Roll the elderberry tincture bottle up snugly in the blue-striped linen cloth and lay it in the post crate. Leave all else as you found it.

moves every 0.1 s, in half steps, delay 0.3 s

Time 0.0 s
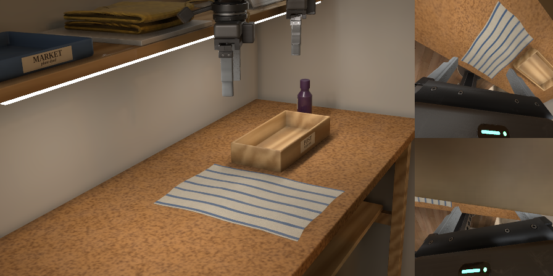C519 R552572614500600500516500599110e613484625 L510572529500600500515500599110e550490474

hold
R511500495
R526500488
R545500482
R561498478
R553498488
R531500503
R510502510
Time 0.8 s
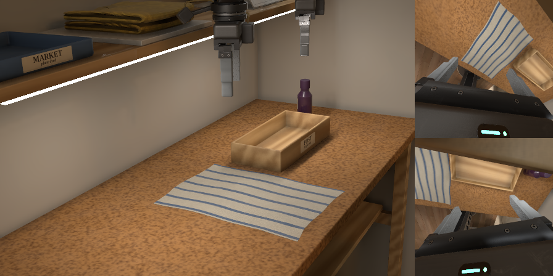C519 R559572611500600500516500599110e617485626 L509572529500600500515500599110e550490474

hold
hold
R502498500
hold
B499500501
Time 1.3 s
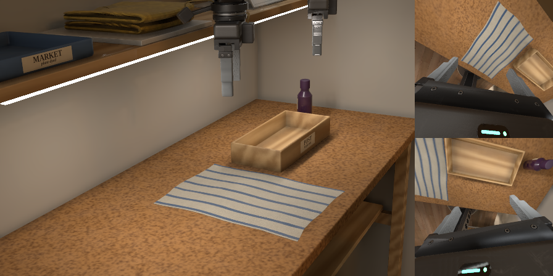C519 R565572612500600500516500599110e624486628 L509572529500600500515500599110e550490474

B494500510
B485500527
R501498496 L503498495 B475499544
B468498557
R503494493 L504496491 B463498564
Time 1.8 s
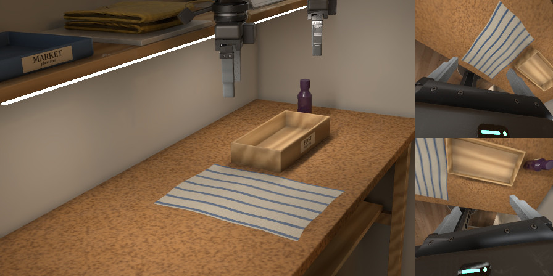C519 R564572611500600500514500599110e624486628 L510572527500600500514500599110e551490473

L501498496 B462498565
B464498561
B469498554
B477499540
B486499524
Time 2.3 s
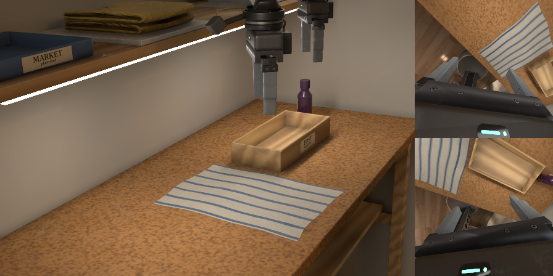C519 R558572590500600500491500600110e613486621 L524572496500600500491500600110e574490454

R498502502 L497502503
hold
L497502505
hold
hold
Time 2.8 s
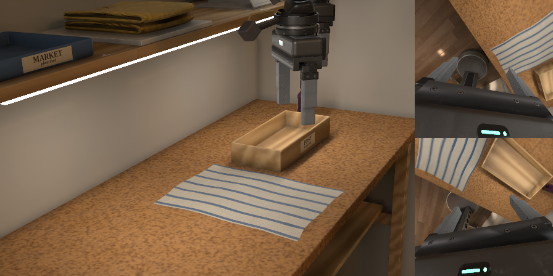C519 R557572580500600500481500598110e607486616 L534572483500600500480500598110e590490445

hold
hold
R499500504500502500500
R502500510498504500500
R505500513497506503500
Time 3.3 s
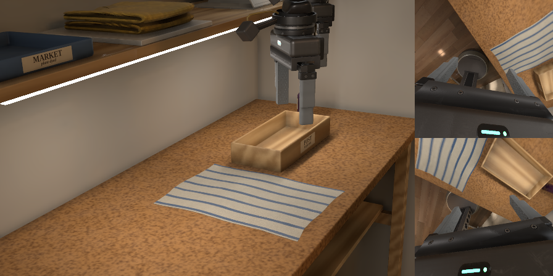C519 R557572580500600500481500598110e607486616 L533572483500600500481500598110e590490446

R508500517495508503500e523510520
R509500521495512503500e529510520
R509502525493514504500e532518526
R510506528491514504500e536526533
R512508528491516504500e539532537
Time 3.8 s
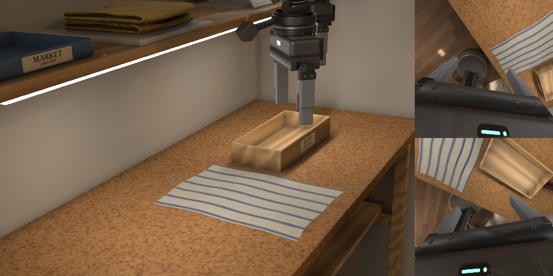C519 R557572584498600497486503599110e610488619 L533572484500600500481500598110e590490445

R514512528489516505500e541536536
R516516525487518505500e541542538
R515520521485518505500e540550540
R514526515482516504500e536558541
R512530510482514502500e531564538
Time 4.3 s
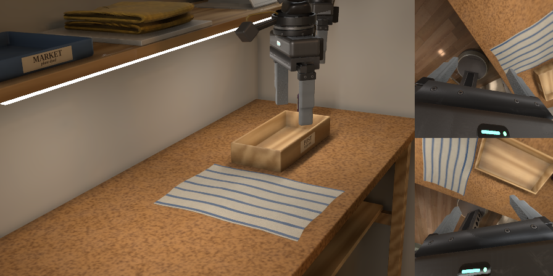C519 R560574591493599488499512599110e619495627 L533572484500600500481500598110e590490445

R509534504482514502500e524568536
R507536496480512500500e518576535
R503538485478510501500e509582533
R499540476480506500500e500582529
R495538468479502498500e488576521
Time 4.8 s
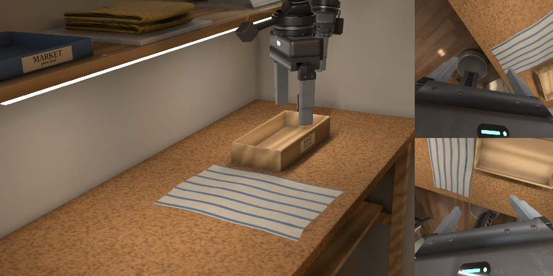C519 R563582594488596474513528595110e628510638 L533572484500600500481500598110e590490445

R493536459481500498500e477580517
R489534451483498498500e470574515
R488530443484494500500e460570505
R485524440485490499500e451562501
R484518436489488498500e440552497
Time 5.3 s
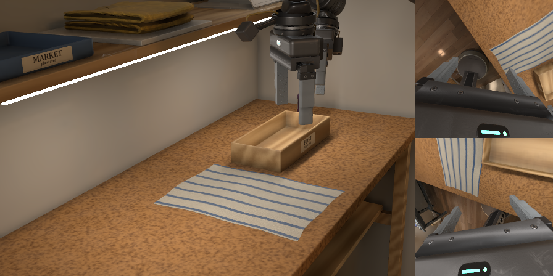C519 R563592586488589456516545588110e627531645 L533572484500600500481500598110e590490445

R482514436492488500500e437540491
R482510438496486501500
R485506440498486500500
R486502444500484502500e434508480 Le500500500
R485498450505486503500e438496477
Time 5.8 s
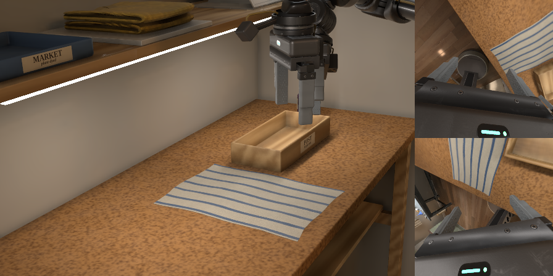C519 R558597570493584446509554584110e614546644 L533572484500600500481500598110e590490445

R485492452507484505500e437484473
R489492457509486504500e441480472
R489492468511488504500e449472474
R490490474511488504500e454470475
R489488480511490506500e462466476
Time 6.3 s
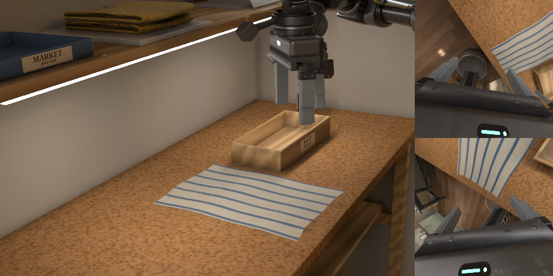C519 R555597557499586449496551586110e597548639 L533572484500600500481500598110e590490446

R490488484511492506500e466468475
R491488488513494505500e469468478
R492490492511494506500e477466480
R493490495511496506500e482468483
R494490499509496504500e486472483
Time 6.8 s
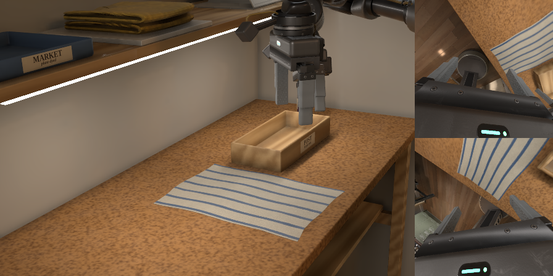C519 R552594551499591458486542590110e586540632 L533572484500600500481500598110e590490446

R494492499509498502500e489472488
R494494501507498503500e494478491
R496494501505498503500
hold
hold
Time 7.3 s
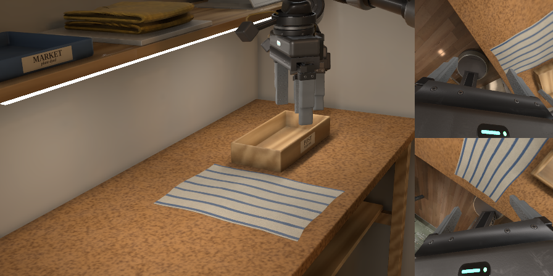C519 R550592550497594466482533593110e581532628 L533572484500600500481500598110e590490446

hold
B500500497
B500500486
B500500470
L501500504 B500500455
R503500505 L502500508 B500500444
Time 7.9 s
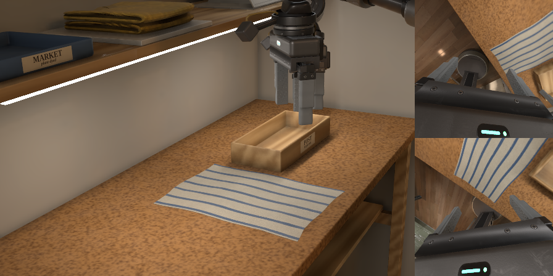C519 R550592551496595468481531593110e581531627 L533572484500600500481500598110e590490446

B500500435
B500500432
B499500432
B499500435
B499500443
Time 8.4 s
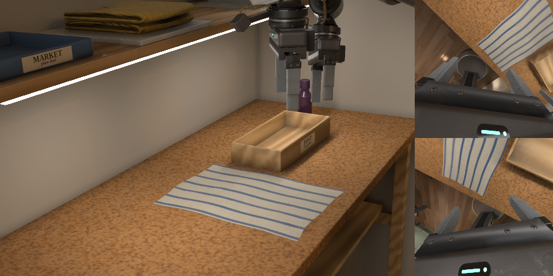C519 R562592570491594469498531595110e606531640 L533572508500600500498500600110e583490460

B499500454
B499500469
B499500485
R497500495 L497500495
hold
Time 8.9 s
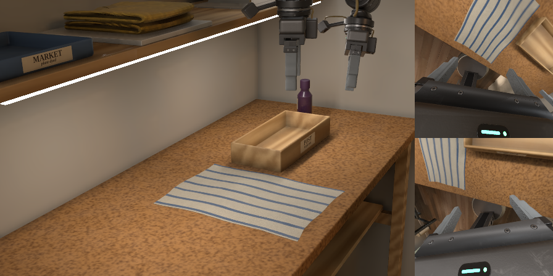C519 R583592592484594471519532593110e641531650 L541572537500600500521500598110e578490479

L499500496
hold
hold
hold
hold
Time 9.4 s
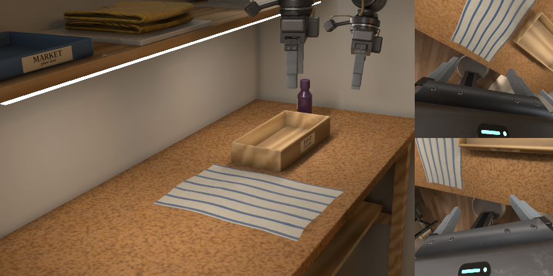C519 R585592593483595472522531592110e645531650 L542572539500600500523500597110e577490481

R489504515512484508496e495486495 L496500480
R479508533526466515490e492470492 L492500463
R472512549537450519500e489456486 L486498446
R468514558545442519491e486454485 L485500440
R467516565549438516500e481468486 L486500448
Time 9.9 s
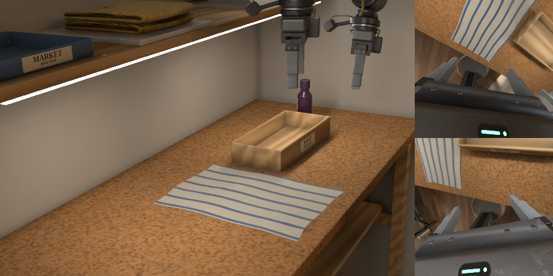C519 R585592594482595474518529594110e645530650 L542572539500600500524500597110e577490480

R470518568552436513494e479484490 L492500463
R472520570553436509500e479482488 L496500480
R475520571554436504493e479482488
R479518570555436500500e479490490 L500500500
R482520569558438495495e479502496
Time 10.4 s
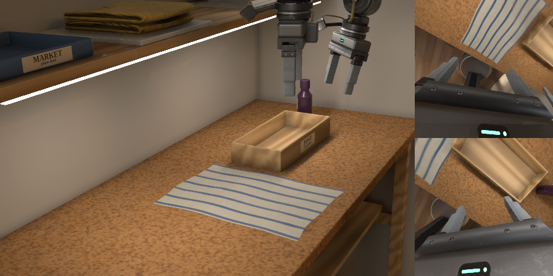C519 R576596609474597500466491593087e641521647 L539572526500600500524500597110e573486469

R487522570558440491500
R491522570559442487500
R497524570560444483500
R502526567561446478500
R510528565560448475500e477518497
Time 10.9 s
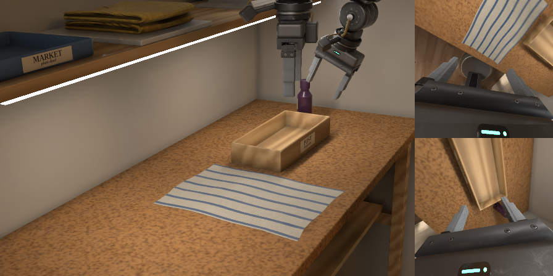C519 R571601627466589530423456547075e636520645 L538572525500600500523500597110e573486468

R516530562561450470500
R517530560562454466500
R516530554558460467500
R509526543547468471500
R505520532534478478500e459510482
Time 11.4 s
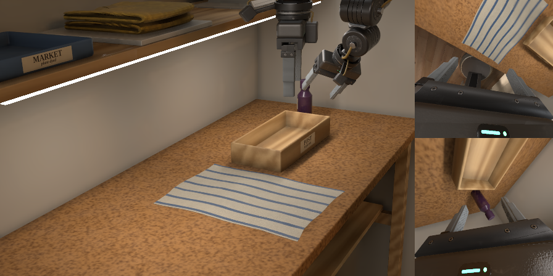C519 R572608645462573557408466481075e631525645 L538572525500600500523500597110e573486469

R501510516520490487500e468502486
Re484502493
hold
R500500500500500500500
hold
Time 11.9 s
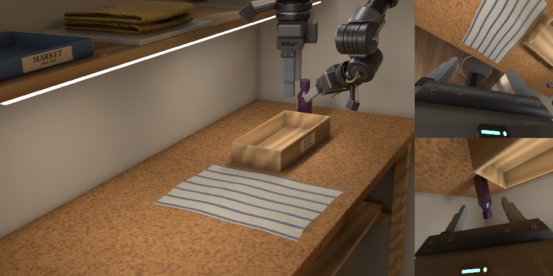C519 R574614655460558571413500451075e621530642 L538572525500600500523500597110e573486469

hold
R493512514500500500497
R486524530500500500494
R479536544e547542529
R476540548498500500493e556552531
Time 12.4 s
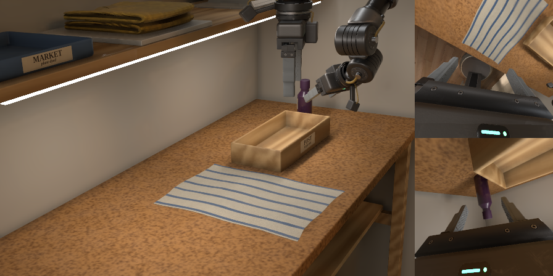C519 R574614655460557572413500451075e621530642 L538572525500600500523500597110e573486469

R479536546e553552527
R481526537e543542519
R484518528e534534513
R488516521e527530510
R494510511
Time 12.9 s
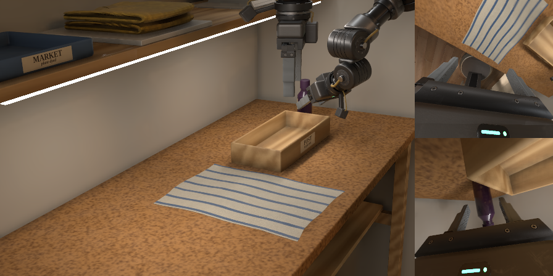C519 R569623665461558572412500452066e631541648 L538572525500600500523500597110e573486468

R497504505500500502497
hold
hold
R502498498500498500460
R502498500500498500460
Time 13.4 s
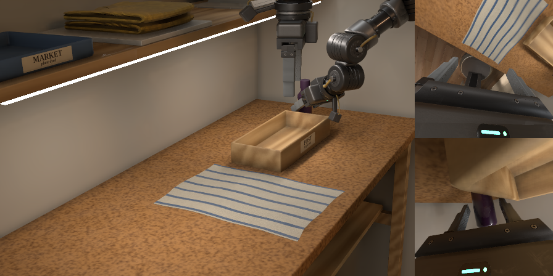C519 R566626670461558572412500452066e636547650 L538572525500600500523500597110e573486468

R500500500500500500460
R500500500500500500490
R500500500502500500490
R500500500500500500490
hold
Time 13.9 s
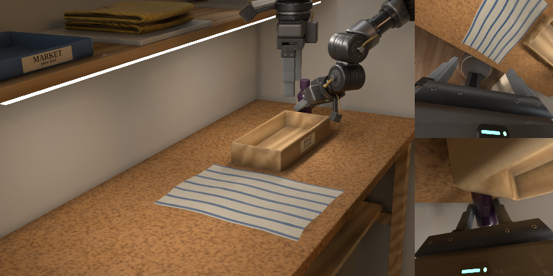C519 R566626670460557571413500451044e637547650 L539572525500600500523500597110e573486469

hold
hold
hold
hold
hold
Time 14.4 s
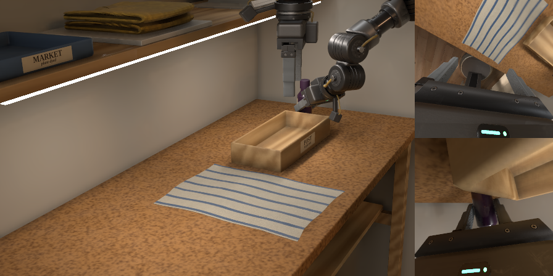C519 R566626670460557571413500451043e637547650 L538572525500600500523500597110e573486469

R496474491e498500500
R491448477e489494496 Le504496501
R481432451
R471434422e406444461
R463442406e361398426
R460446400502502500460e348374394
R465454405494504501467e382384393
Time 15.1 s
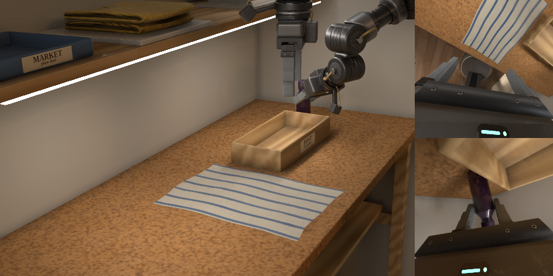C519 R564618665460558571413499451045e634545649 L538572525500600500523500597110e574485469

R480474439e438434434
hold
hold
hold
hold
